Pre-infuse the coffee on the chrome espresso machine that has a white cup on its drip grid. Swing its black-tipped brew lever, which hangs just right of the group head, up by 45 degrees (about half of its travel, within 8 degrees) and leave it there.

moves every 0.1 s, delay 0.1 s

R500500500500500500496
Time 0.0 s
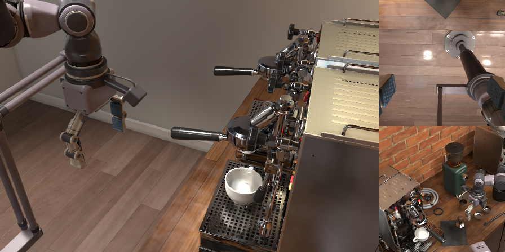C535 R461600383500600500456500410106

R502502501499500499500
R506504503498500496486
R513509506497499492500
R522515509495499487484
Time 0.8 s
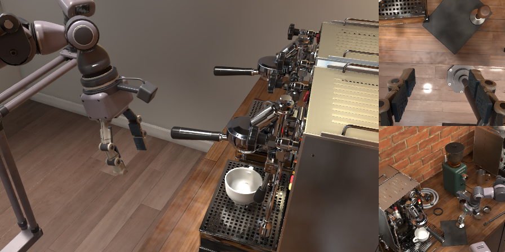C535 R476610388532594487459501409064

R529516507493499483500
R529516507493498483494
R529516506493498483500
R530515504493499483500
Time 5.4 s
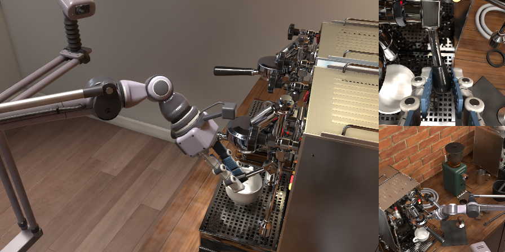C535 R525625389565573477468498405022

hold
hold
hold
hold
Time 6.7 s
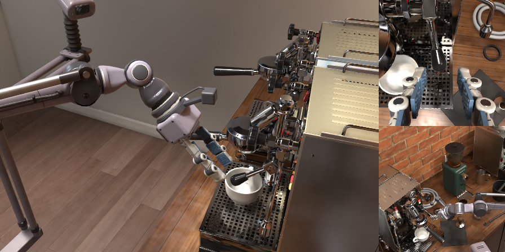C535 R514616391566572478468500405039

R459491499
R465494498500500500540
R476498499500500500540
R487500499500500500540
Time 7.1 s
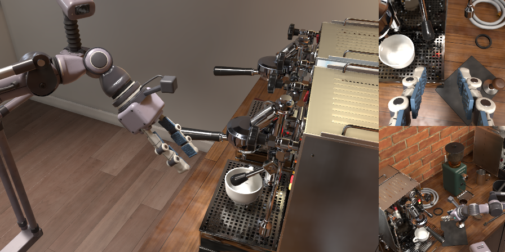C535 R496612391566572478468500405047

R495500499500500500540
R499500499500500501526
hold
R501500500
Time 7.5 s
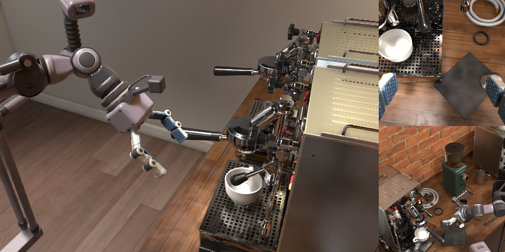C535 R493612391566572478468500405106

hold
hold
hold
hold
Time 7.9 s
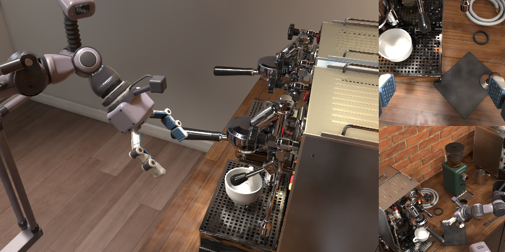C535 R493612391565572478468500405106

hold
hold
hold
hold
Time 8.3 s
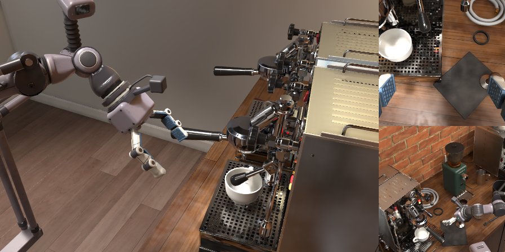C535 R493612391565572478468500405106

done
